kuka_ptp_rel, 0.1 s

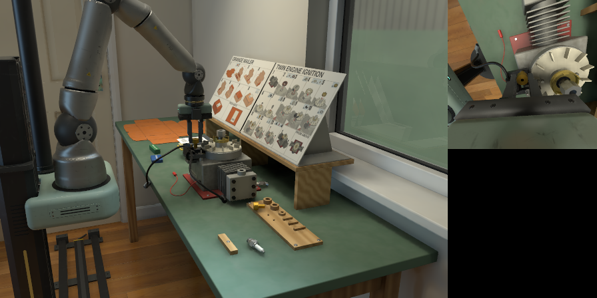R joints -23 13 -10 123 3 44 110, 424 98 166, 0 0 -100, 99 -14 0, 23. Torso joints 488. Base. Camera 42 -1212 539, 33 90 -29, 94 -35 0

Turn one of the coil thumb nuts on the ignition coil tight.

PTP_REL {A1 -1.59, A2 0.07, A3 -1.78, A4 0.02, A5 0.62, A6 0.03, A7 11.22}
GRIP(0.0)
